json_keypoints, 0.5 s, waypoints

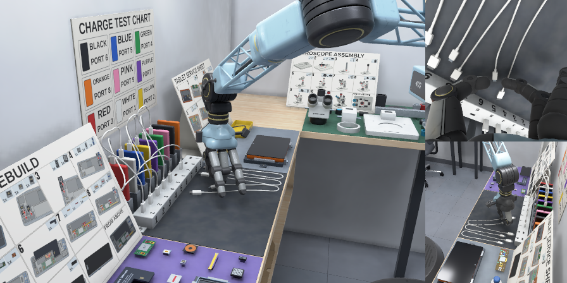R 712 -47 30, 2 7 -100, -42 91 5, 21, tips 0 -24 158, 30 125 156, 0 21 160, -30 124 157. Base. Camera 640 1054 574, 7 -93 -36, -100 -8 1
{"arm": {"points": [709.2, -54.7, 149.8, 720.4, -65.5, 29.1, 703.1, -28.3, 31.1], "thumb": [0.0, -23.7, 157.9], "index": [30.3, 125.2, 156.4], "middle": [0.0, 20.7, 160.0], "ring": [-30.3, 124.4, 157.2]}, "base": [0.0, 0.0, 0.000]}

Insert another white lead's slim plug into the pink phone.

{"arm": {"points": [708.4, -54.6, 122.1, 719.7, -65.8, 1.3, 702.9, -27.7, 3.4], "thumb": [0.0, -22.9, 157.6], "index": [30.3, 124.6, 156.8], "middle": [0.0, 21.0, 160.1], "ring": [-30.3, 124.6, 157.6]}}
